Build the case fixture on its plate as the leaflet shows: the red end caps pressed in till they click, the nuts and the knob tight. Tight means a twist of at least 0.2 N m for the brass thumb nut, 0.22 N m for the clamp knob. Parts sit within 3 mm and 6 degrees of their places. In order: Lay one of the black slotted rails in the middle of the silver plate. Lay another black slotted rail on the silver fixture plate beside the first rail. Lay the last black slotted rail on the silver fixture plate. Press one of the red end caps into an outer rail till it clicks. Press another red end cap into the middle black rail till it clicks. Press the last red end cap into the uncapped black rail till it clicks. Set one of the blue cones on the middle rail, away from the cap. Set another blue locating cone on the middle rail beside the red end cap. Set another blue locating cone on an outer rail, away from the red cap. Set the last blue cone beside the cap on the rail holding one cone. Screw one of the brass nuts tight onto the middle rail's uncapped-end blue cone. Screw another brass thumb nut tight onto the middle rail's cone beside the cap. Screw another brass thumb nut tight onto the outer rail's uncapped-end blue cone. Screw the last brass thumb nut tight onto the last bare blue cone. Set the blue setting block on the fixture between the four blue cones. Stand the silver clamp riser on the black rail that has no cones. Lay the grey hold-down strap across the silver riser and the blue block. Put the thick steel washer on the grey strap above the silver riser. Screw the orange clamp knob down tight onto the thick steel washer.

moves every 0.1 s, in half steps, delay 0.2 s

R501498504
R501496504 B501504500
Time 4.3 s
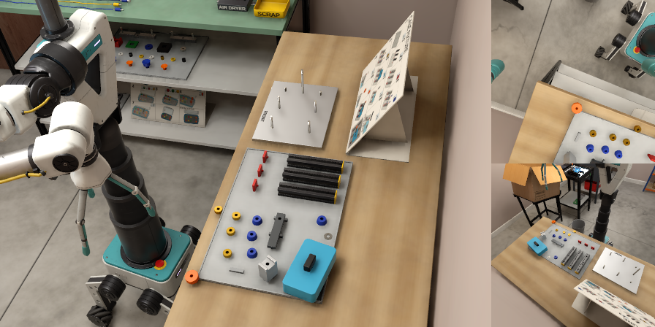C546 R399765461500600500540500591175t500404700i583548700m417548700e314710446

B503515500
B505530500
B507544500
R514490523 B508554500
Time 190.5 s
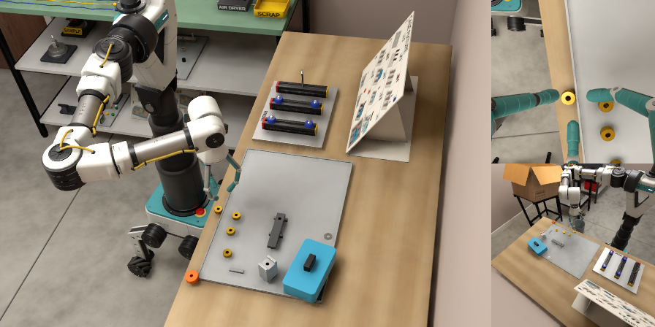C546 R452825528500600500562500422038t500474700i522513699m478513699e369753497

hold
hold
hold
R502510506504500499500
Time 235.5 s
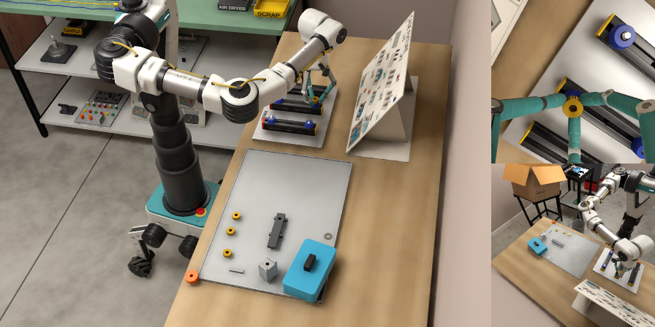C546 R529827624500600500403500523019t500484698i513508699m487509699e473763555

R499496503500562500500
R499496503498562501500
R499496504498562501500
R501496504500562500500t500512496i481492492m516488493
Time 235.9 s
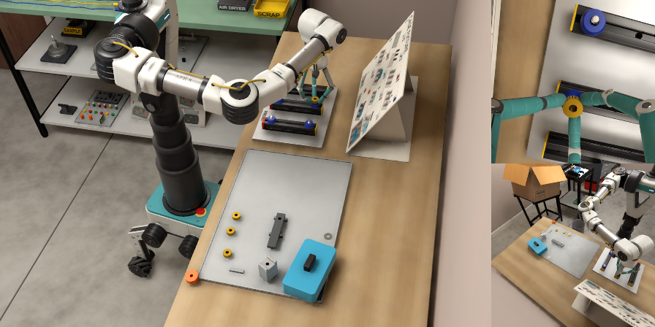C546 R529827624500600501418500557019t500484698i514508699m487509699e473764555

R501496502499560498500t500510497i482494494m513489494
R499496503499548498500t500512496i480494492m515487493
R499496503500534500500t500514496i476492491m516485492
R499498503500492500500m517484492
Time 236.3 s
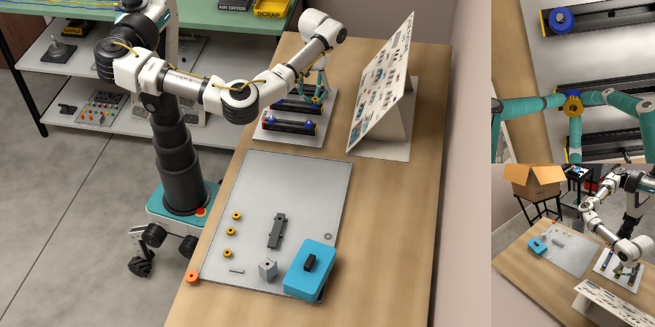C546 R529827624500600500445500583019t500484698i515507699m488511699e473765555

Rt500515495i475493491
Rm517483492
hold
hold
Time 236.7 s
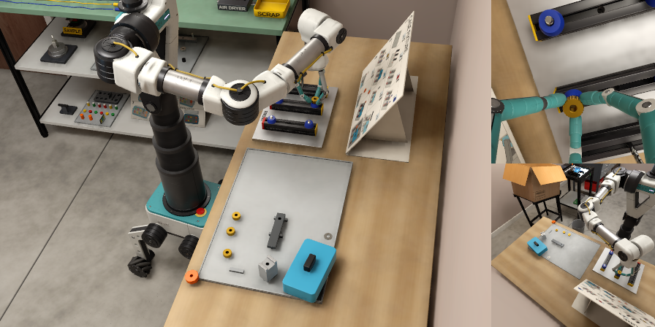C546 R529827624500600500449500586019t500484699i514507699m488510699e473765555

R499498503500502500500t500518494i471489488m522481489
R499498503500504500500t500524491i465485483m529478484
R499498503500508500500t500525490i464485482m530477483
R499498503500514500500i463485482
R499498503500518500500
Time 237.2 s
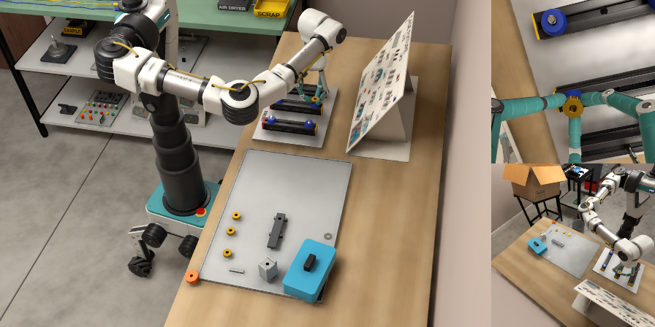C546 R529828624500600500449500586018t500485698i513508699m488510699e473765555

R499496503500520500500
R499496503500522500500m530476483
R499498504500522500500
R499498504500524500500
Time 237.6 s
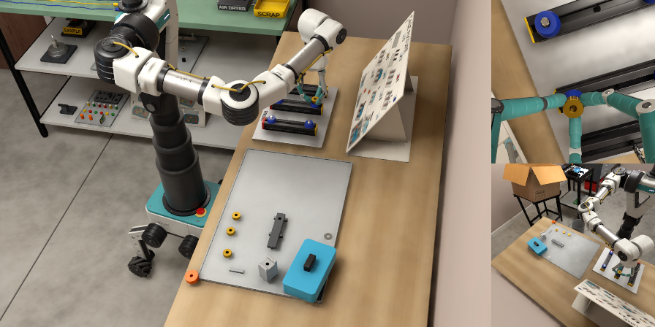C546 R529828624500600500457500590018t500485698i513507699m488510699e473765555

R499498503500522500500i463486483
R499496503500522500500
R499496503497522499500
R499498504497524499500i462487482m529474483
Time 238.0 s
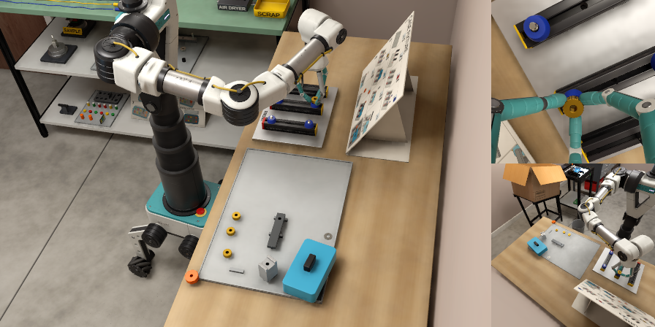C546 R529828624500600501469499595018t500485698i514507699m488510699e473765555

R501498504500524500500
R501498504500522500500i462489483m528473484
R501496502500522500500i461491483m528472484
R501496504500522500500m527471483
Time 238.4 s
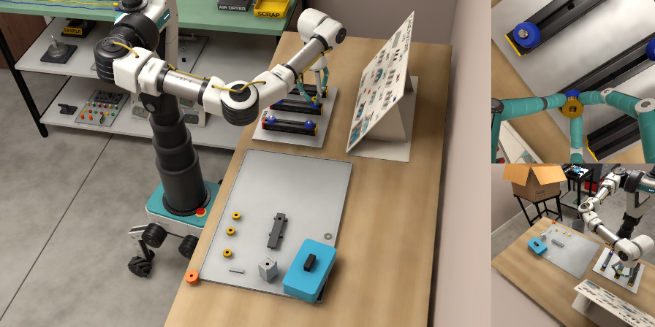C546 R529828624500600500482500598018t500485698i514505699m489511699e473766555

R501498504500522500500
R501498504499522498500t501524491i461493483m526469484
R501496504499524498500t501524491i460494483
R501496504500522500500t501524491i460495483m525468484
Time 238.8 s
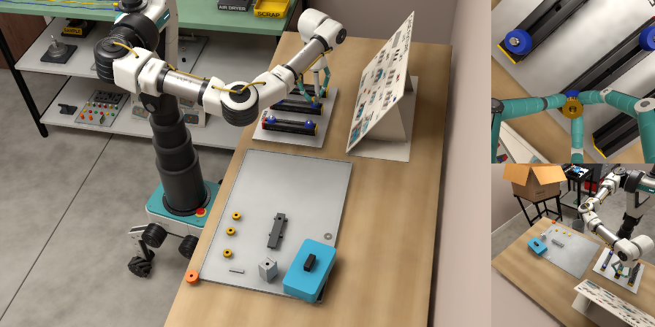C546 R528828624500600500495500600018t500485698i514505699m489512699e473766555

R499498503500496500500
hold
Rt501525490i466487483m525468483
Rt501526490i490475490m525471483
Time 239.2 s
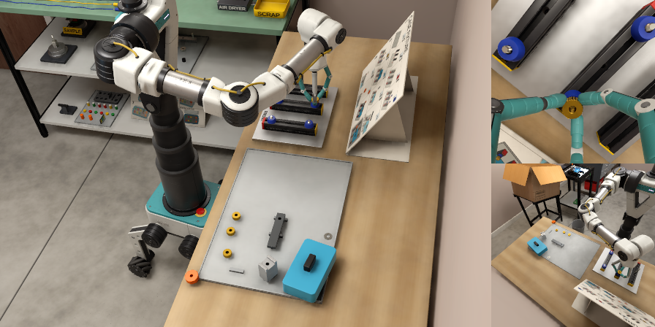C546 R528828624500600500504500600018t500484698i509511699m489511699e473766555

R494498506i501481497m530490486
Rt500524491i501486499m528501490
R499498504500500500500t500522492i501488500m526503492
Ri501487499
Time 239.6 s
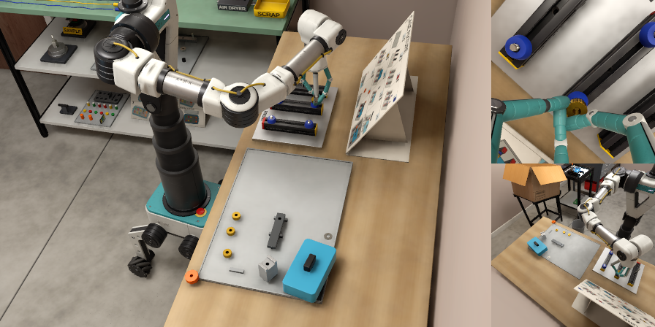C546 R529828623500600500500500600017t500490696i481502686m493486693e473766555

R498500507t500522492i500486498m527501491
Rt500522492i499485497m528500490
Ri497488497m526497490
Rt500516494i504492500m519501493
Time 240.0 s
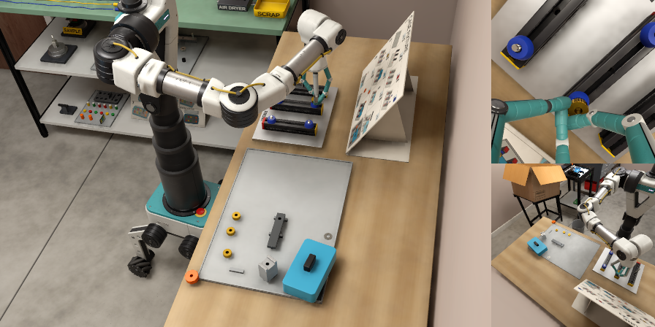C546 R529827622501600500500500600015t500491697i481503688m493488694e473766555

Rt500499499i521502507m502511500
Rt500484502i537512511m485521505
Rt500482502i540514511m481523505
Rt500485502i543514511
Ri545517511m494510501
Ri547517511m500505500
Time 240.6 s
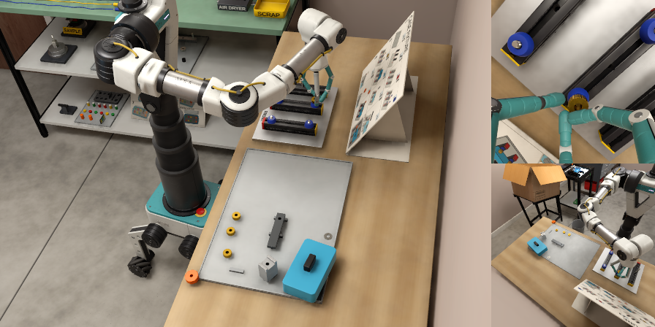C546 R530827623501600500501500600021t500478699i491505689m481504698e473766555

Ri545515510
Ri546514510
Rt500501500i548515510m501499500
Ri549515510
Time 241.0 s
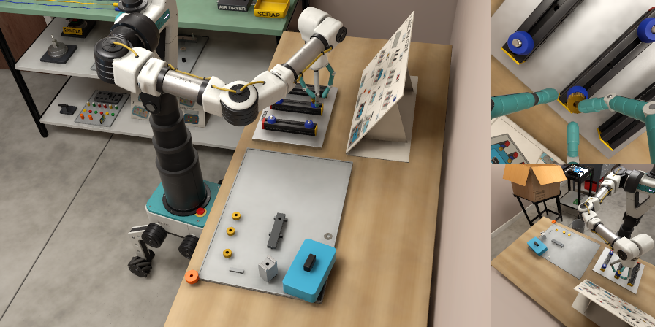C546 R530826623501600500501500600032t500473699i508509692m476514699e473765555

Ri550515509
R485510505i551515508
R484504510i552515508
R488496508i540513506
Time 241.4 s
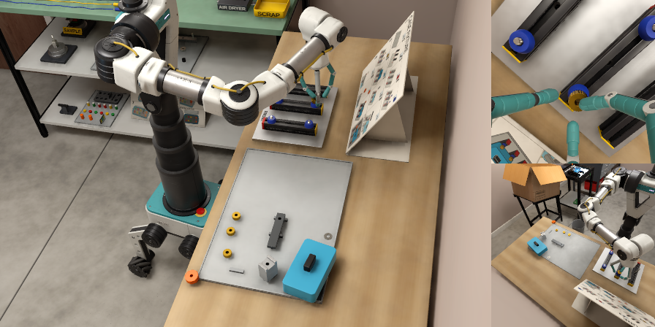C546 R530825623501600501501499600032t500473699i510509693m477513699e473765555

R498472507i479495499
R499466504i466491498
R499470504i470491498
R499478503i486495498
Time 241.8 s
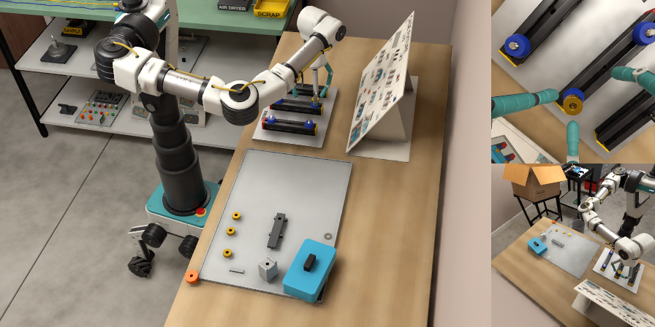C546 R528825624500600500500500600062t500473699i554522702m477513699e473765555

hold
hold
Ri499500500
hold
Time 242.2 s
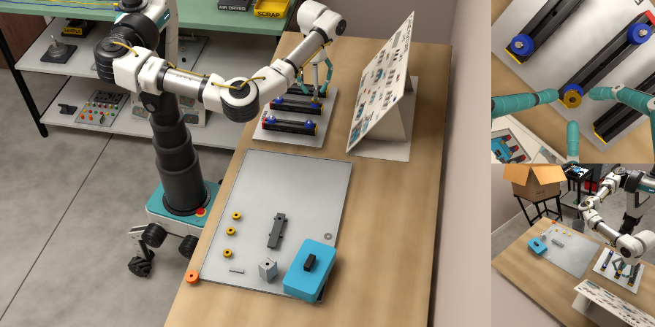C546 R529821624500600500500500600041t500473699i524513699m477513699e474763555

Rt500501500i499500500m501500500
R499500503500486500500t500502500i497499500m503499500
R499500503500470500500t500509498i489494497m511494497
R499500503500442500500t500502500i498499500m502499500
R499498503500418500500t500507498i492495498m508495498
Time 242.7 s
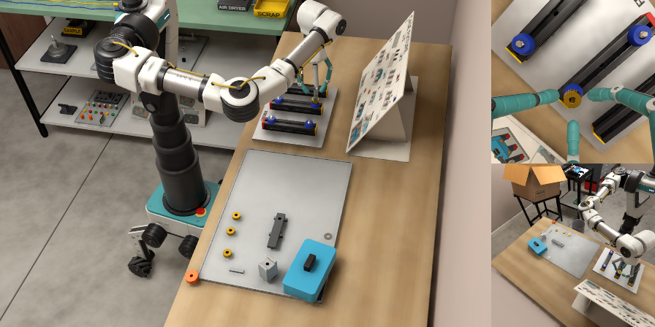C546 R528821624500600500496500600037t500475699i522513699m479513699e474762555

R501498504500398500500t500496501i504502502m495503502
R501498504500388500500t500497501
R499500504500384500500
R499500503500382500500
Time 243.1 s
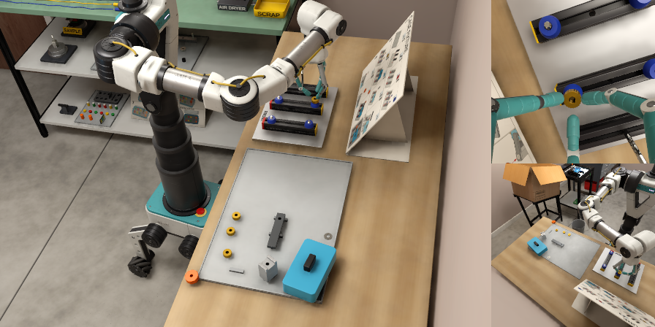C546 R529821624500600500448500586027t500479698i517510699m483510698e474761555

R499500503500382500500
R499500503499380498500
R499500503499380498500
R499500503500382500500
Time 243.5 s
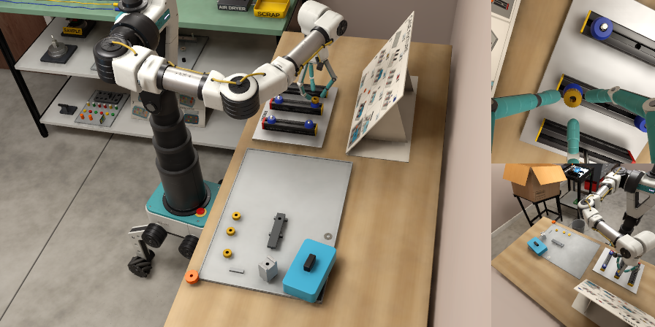C546 R529821624500600500405499530034t500476700i520511700m479512699e474759555

R499500503500382500500
R499502503500382500500
R499502503500380500500
R499502503500382500500
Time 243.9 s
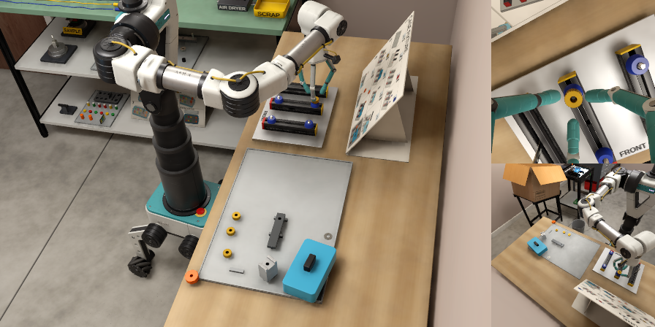C546 R529821624500600500409500459035t500476700i520511700m479512699e474757555

R501502504500382500500
R501502504500382500500
R499504503500386500500
R499506503500392500500
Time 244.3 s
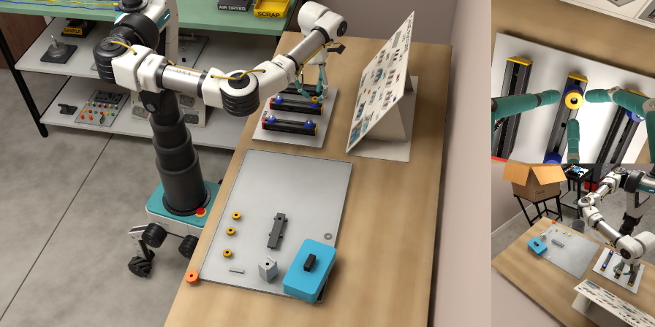C546 R529822624500600500459500409035t500476700i520511700m479512699e474756555

R499510503500414500500
R499512503500440500500
R499518503500468500500
R499522503
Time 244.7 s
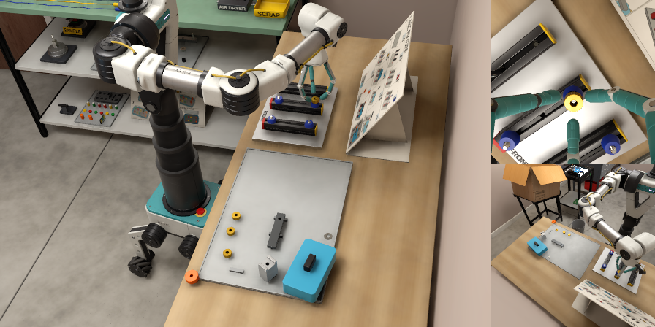C546 R529824624500600500518500402035t500476700i520511700m479512699e474756555

R499518503
R499510503
hold
hold
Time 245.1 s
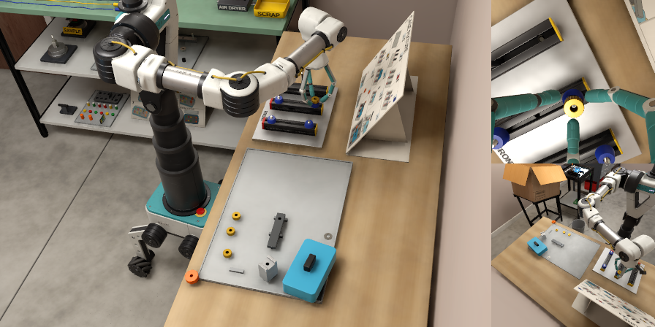C546 R529827624500600500527500404035t500476700i520511700m479512699e474757555

hold
R499498503500502500500t500505500i496498500m504498500
R499498503500506500500t500510500i491495500m509495500
R499498503500508500500t500503499i496498499m503498499
R499498503500512500500t500508498i489494497m510494497
R499498503500526500500t500511495i483490493m517490493e497512499
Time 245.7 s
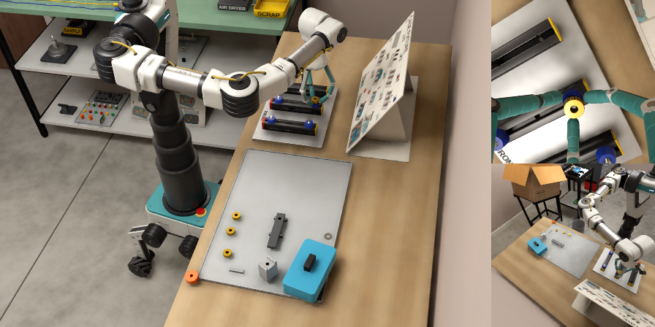C546 R529827624500600500526500403026t500481700i516510700m483510700e474758555

R499498503500544500500t500515495i479488492m521488492
R499498503500556500500m520488492
R499498503500562500500i479491492m519487492
R499498503499562498500i477494492
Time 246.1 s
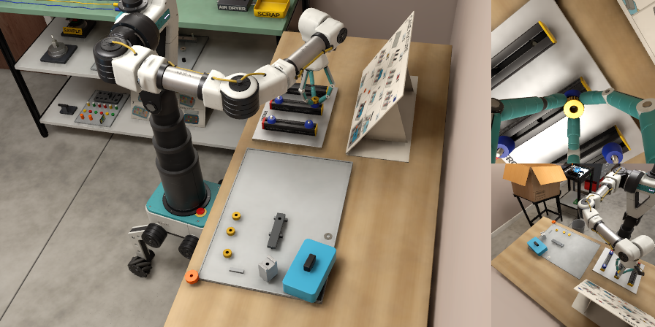C546 R529827624500600500512500401019t500485698i515506699m486510699e474759555

R499498503499562498500i476496491m516485492
R499498503500562500500i475498491m515483492
R499498503500496500500i475500492m514481492
Ri474503492m512479492
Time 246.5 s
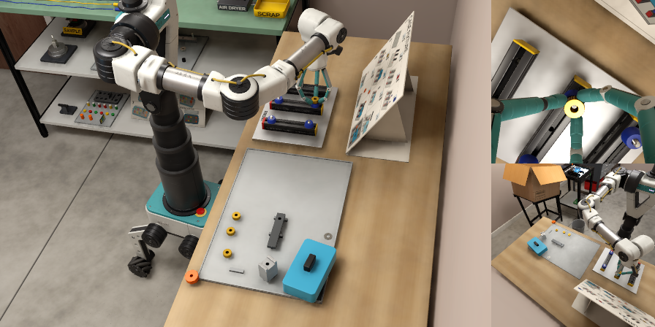C546 R529827624500600500475500403019t500486698i516502699m488512698e474760554

Ri474504492m512478492
hold
hold
Rt500513496i472501491m517477491
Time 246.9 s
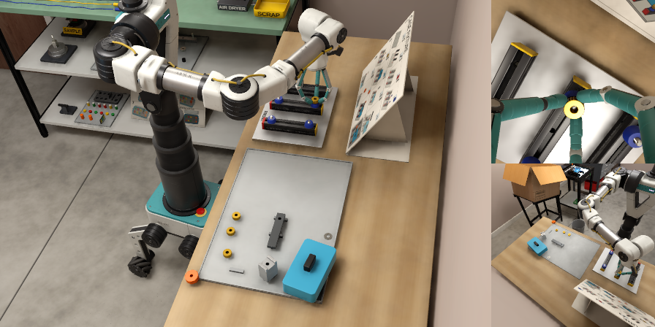C546 R529828624500600500476500403019t500486698i515503698m487512698e474760554

R497498503500502500500t500522492i465490485m526473485
R497498503500506500500t500523491i464489484m527472484
R497498503500512500500
R497498503500518500500
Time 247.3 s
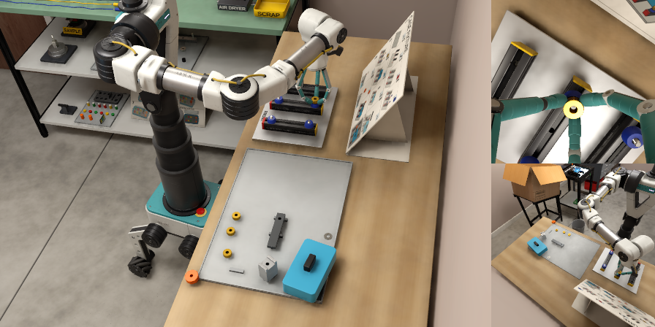C546 R529827624500600500476500403018t500485698i513508699m486510698e474759554

R497498503500522500500m527472484
R497498503500522500500
R497498503500518500500
R496498506500514500500
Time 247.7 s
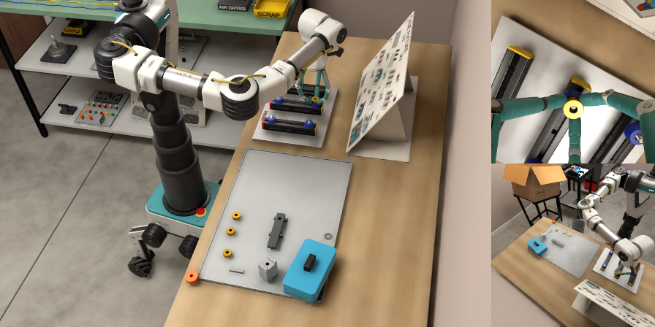C546 R529828624500600500468501405018t500485698i513507698m487510698e474760554

R496498506500512500500i465492485m526470484
R496498506500510500500
R496498506500508500500
R494498506501508502500i465493485m526468484
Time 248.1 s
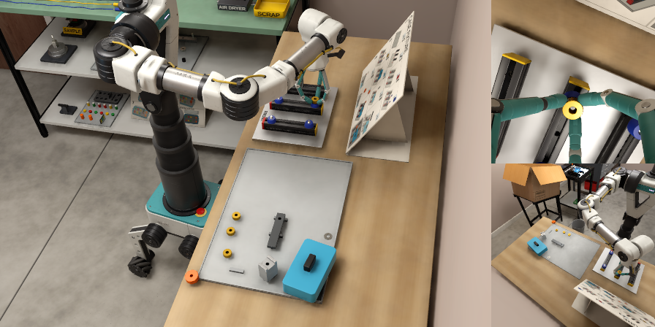C546 R529828624501600500460501409018t500485698i512506698m487511698e473760554

R494498506501512502500
R494498506500516500500
R494498506500516500500i464495485m525467483
R494498506500514500500
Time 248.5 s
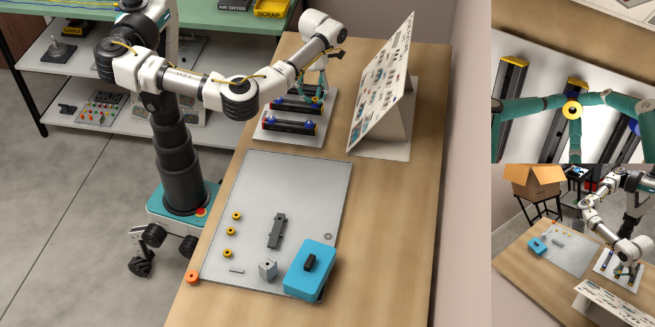C546 R529828624500600500455500411017t500485698i512505698m487511699e474760554

R496498506500510500500
R496498508500510500500i464497485m524466483
R494498508500508500500
R494498508501510502500m524465483
